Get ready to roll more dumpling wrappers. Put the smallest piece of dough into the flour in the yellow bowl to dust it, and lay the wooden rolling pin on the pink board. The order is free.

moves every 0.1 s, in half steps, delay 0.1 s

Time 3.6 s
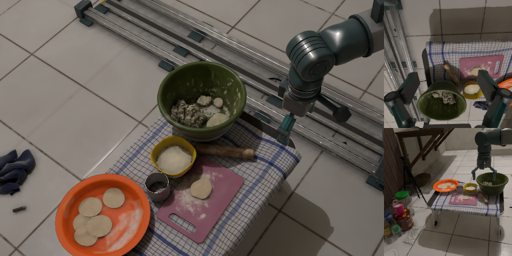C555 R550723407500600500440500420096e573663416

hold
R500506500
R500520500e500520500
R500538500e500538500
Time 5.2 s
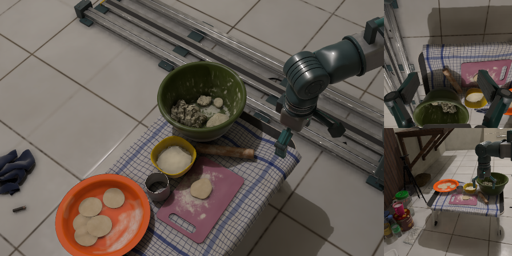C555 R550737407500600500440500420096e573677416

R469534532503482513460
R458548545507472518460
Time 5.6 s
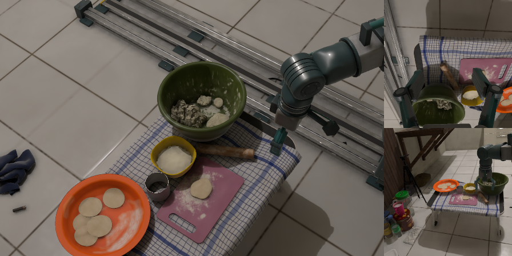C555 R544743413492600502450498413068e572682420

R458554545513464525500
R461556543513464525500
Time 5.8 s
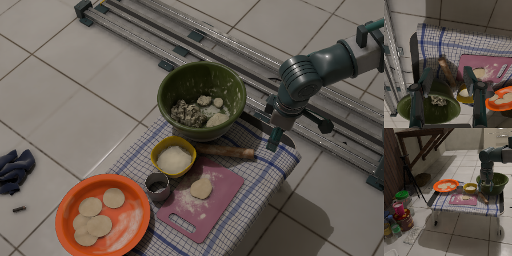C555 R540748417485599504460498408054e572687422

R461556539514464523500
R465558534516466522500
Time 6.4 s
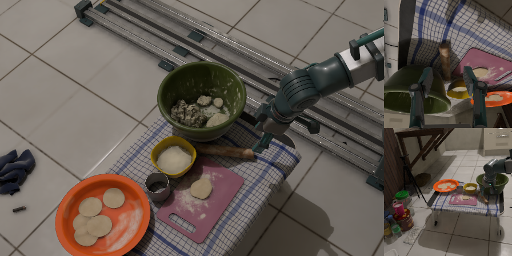C555 R532763424466594509485504401054e574701426

R493524505
hold
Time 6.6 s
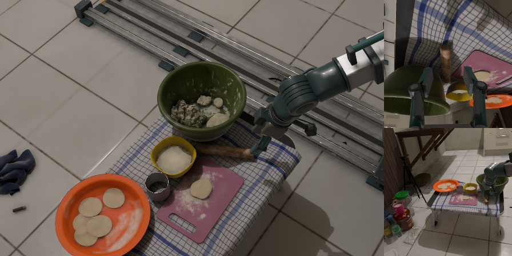C555 R531765425465593509486505401054e574703426

hold
hold
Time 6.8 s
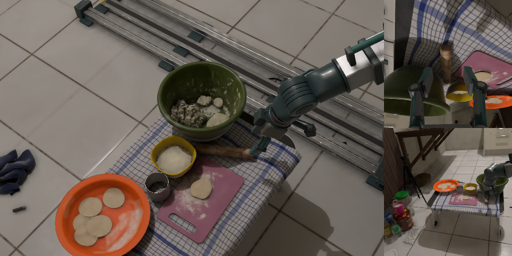C555 R531766425465593509487505401054e574704426

R485522505503502507500
R469546512505502515500
R454568515508502522500
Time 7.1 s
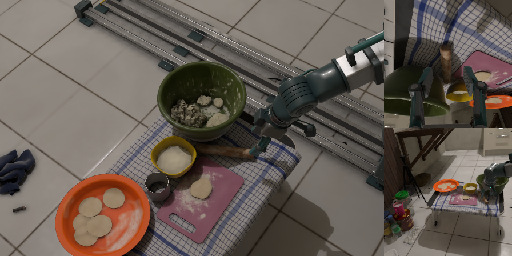C555 R531766425464593510486505401054e574704426

R452576517507502524500
R456570516506502520500
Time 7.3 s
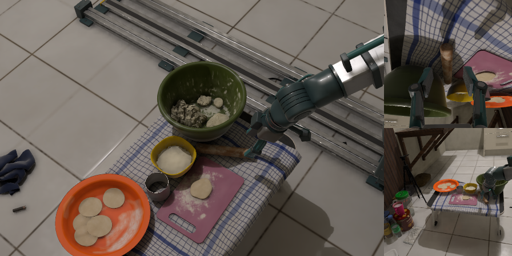C555 R526773427458590513485507401054e572714426

R465560513
R474546509
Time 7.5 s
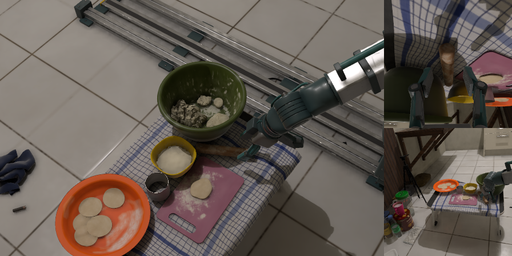C555 R523779428453587514484508402054e571719426

R483534505
R491520502
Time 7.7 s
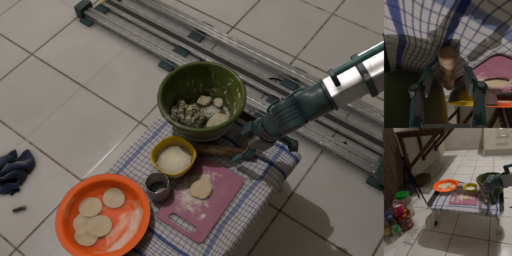C555 R520783429452586515484508402054e569723426

R496510501
hold
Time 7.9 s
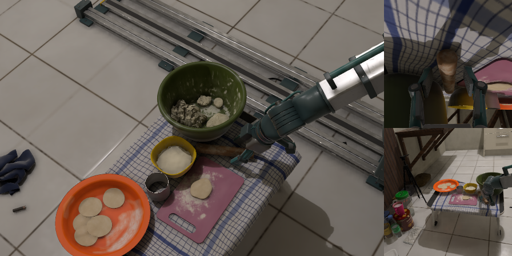C555 R520784429452586515484508402054e569723426

hold
hold
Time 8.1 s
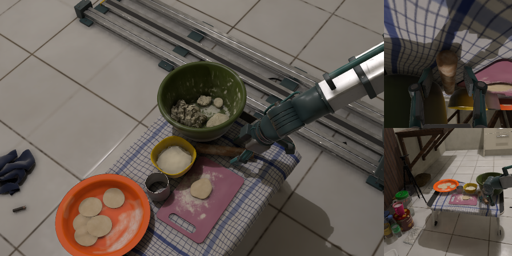C555 R520785429452586515484508402054e568724426

hold
hold
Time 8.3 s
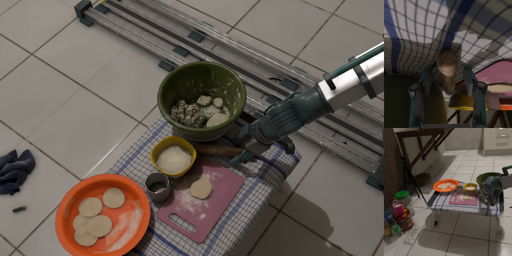C555 R520785429452586515484508402054e568724426

R500500500500500500460
R500500500500500500460
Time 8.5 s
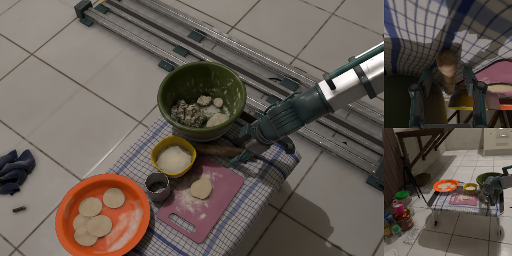C555 R520785429452586515484508402054e568724426

R500500500500500500460
R500500500500500500460
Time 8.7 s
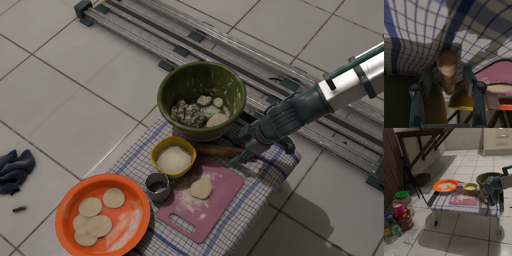C555 R520785429452586515484508402050e568724426

R500500500500500500461
hold
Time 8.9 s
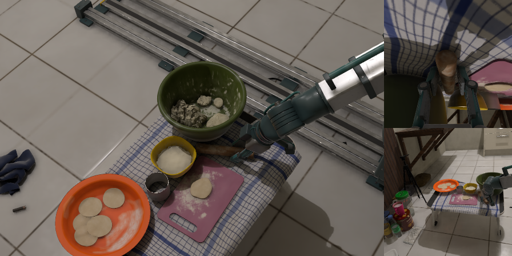C555 R520785429452586515484508402027e568724426

hold
hold
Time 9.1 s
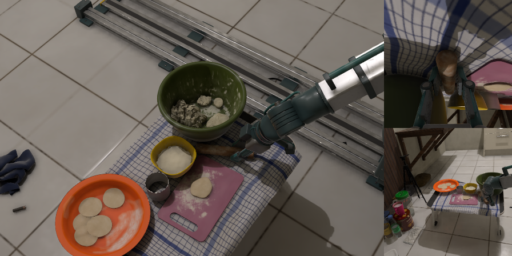C555 R520785429452586514484507402026e568724426

R505490495
R516470483
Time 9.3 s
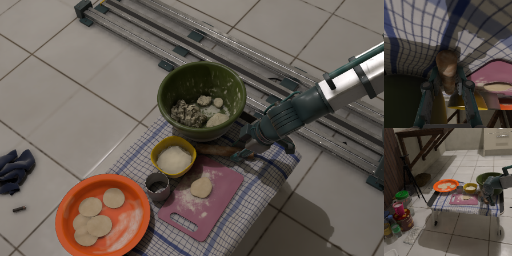C555 R520785429452586514484507402026e568723426

R521452466498506500500
R521442449495514497500
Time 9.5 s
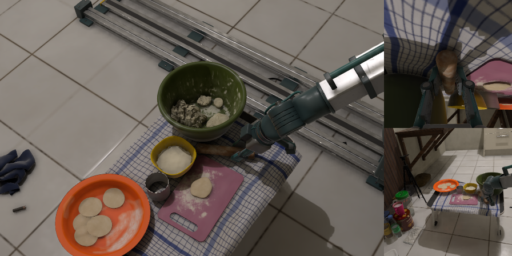C555 R521782428452586515484508402026e570720424

R513448447493522494500
R503462456491526492500
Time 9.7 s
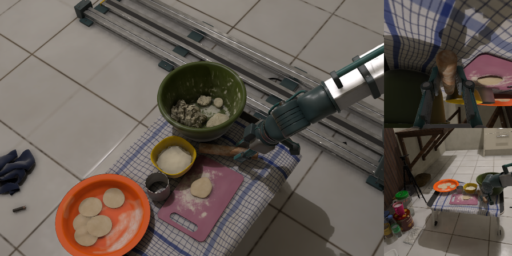C555 R523777423453587515479506402026e571716420

R500480471493522494500
R497492485495514497500
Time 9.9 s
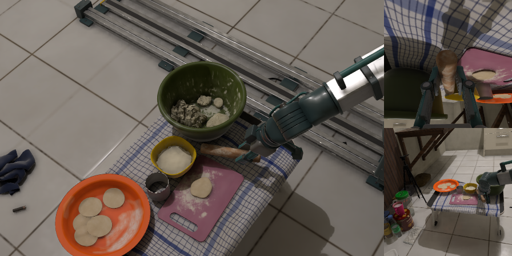C555 R523775420456588517474505404026e570714418

hold
hold
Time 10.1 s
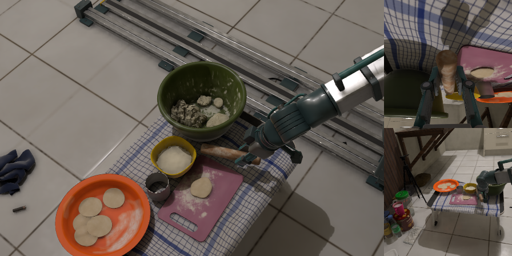C555 R523774419458589517469503405026e568713416

hold
R498498479496512497500
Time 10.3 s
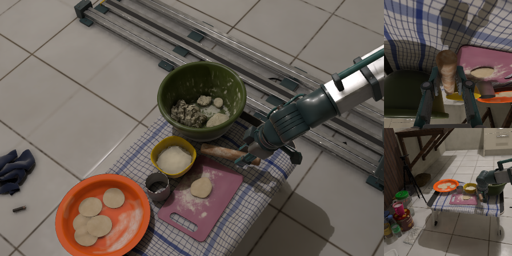C555 R523774419458589517468503405026e568713416

R498496461493524494500
R496496450491536492500
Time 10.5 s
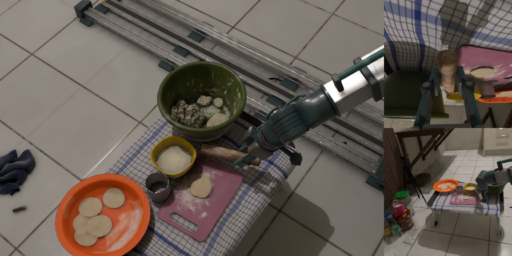C555 R523773417459590517465502406026e568713416

R495498454491542492500
R492498460491546492500
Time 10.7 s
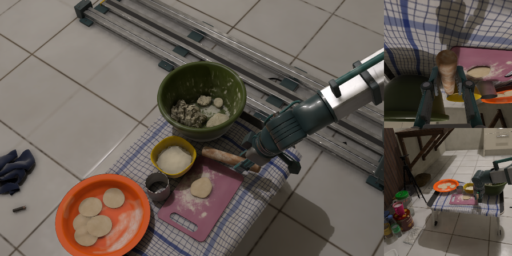C555 R522773412464591520453501412026e564712409

R491498463491548492500
R491498465491548492500
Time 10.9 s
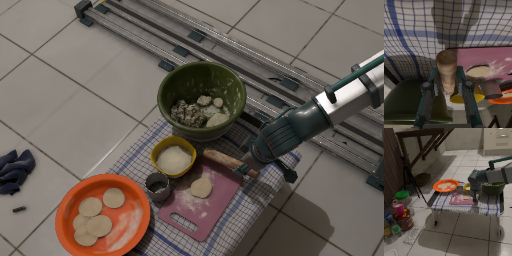C555 R521773409469593522441500419026e560712405

R491498465493548493500
R491498465495546493500
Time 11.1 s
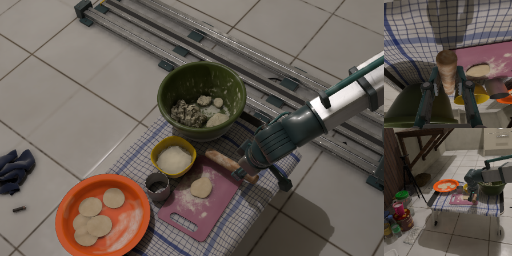C555 R521773406475594524430500428026e557711402

R489498465497546493500
R486498467497548495500
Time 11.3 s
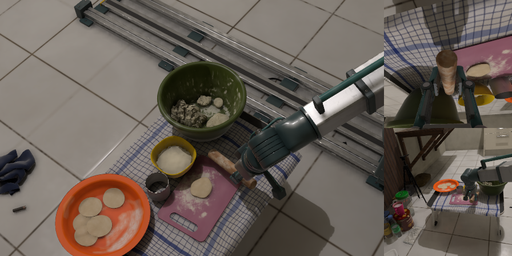C555 R520773403480594526422500438026e553711398

R482498468499548496500
R482498470501548496500
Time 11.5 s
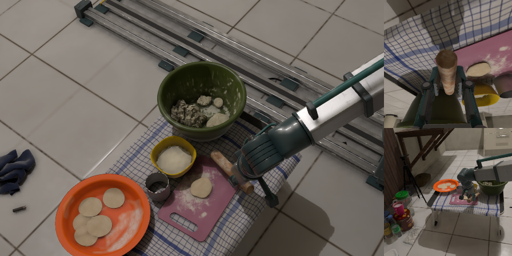C555 R519773401484595527415501447026e551711396

R482498470501548494500
R480498469503548495500
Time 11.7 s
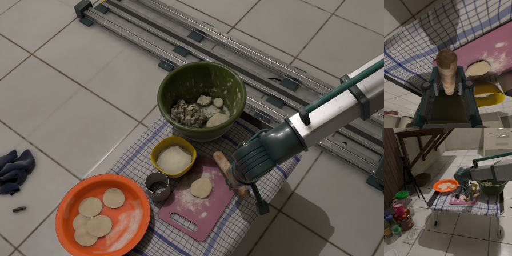C555 R517772398490595530408502462026e544711391

R479496471505548497500
R477496471507548497500
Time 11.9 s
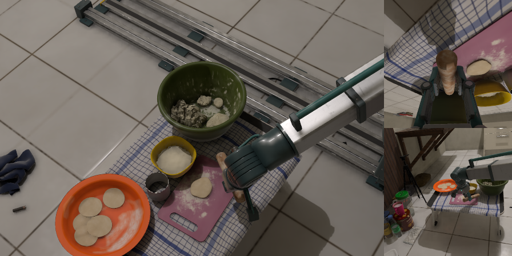C555 R516772396495595531404504472026e542711390

R475496472507548497500
R473498474507548497500
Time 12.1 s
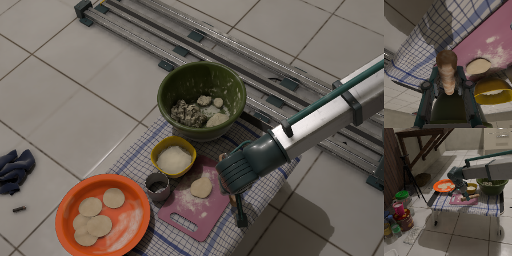C555 R513772393501594534401505489026e534711384

R472500476509546498500
R474500478511546498500
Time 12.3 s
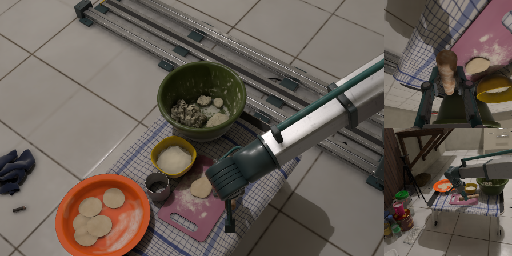C555 R511772391507593535400506503026e529712382

R474502478512546500500
R474504478514546501500
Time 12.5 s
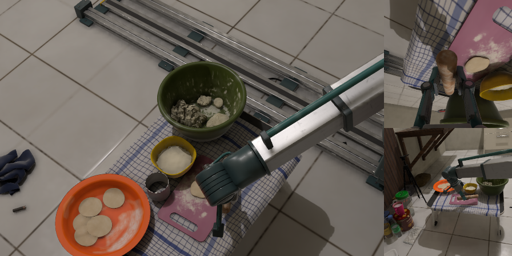C555 R509772389512592537402506516026e524713379

R472508476514546501500
R474512478516546499500
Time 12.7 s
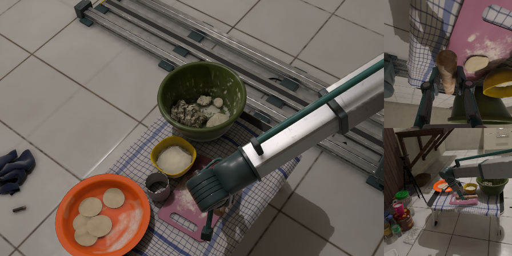C555 R507772388515591539404505526026e522713377

R476518479516544501500
R476528479514536501500
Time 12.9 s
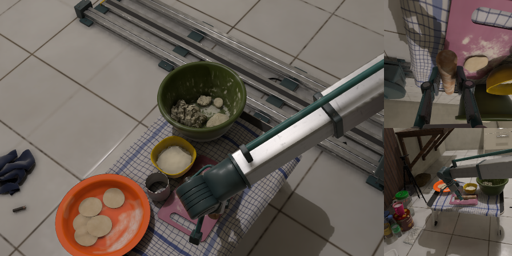C555 R505774386522589541409503542026e514716373

R477538481512528500500
R481542484506518499500
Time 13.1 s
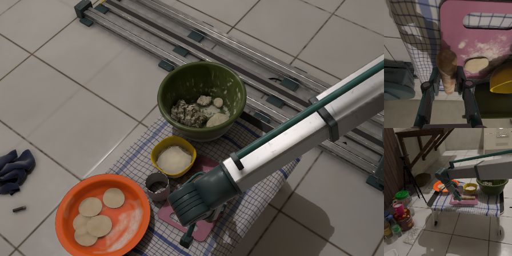C555 R503776384525587542413501550026e510720371

R488542489
R493532494
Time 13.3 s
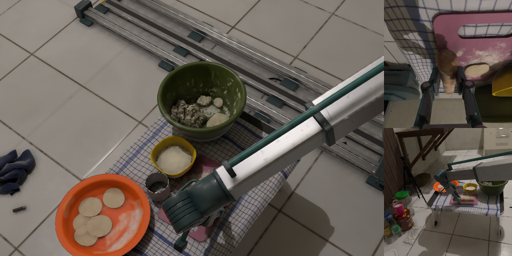C555 R502780383527586542415500553026e507723369

R498524500
R500514500
